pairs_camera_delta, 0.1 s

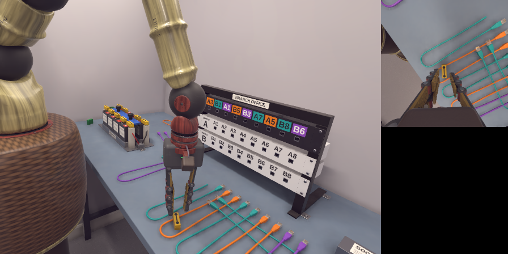R -32 201 562, -9 94 34, 98 2 21, 29. Base. Camera 440, 9 -94 -33

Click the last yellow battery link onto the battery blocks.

position x=+1 y=+12 z=+2 rotation rx=-0.5 ry=+0.1 rz=-0.3 | base forward=+0 left=+0 turn_left=+0.0
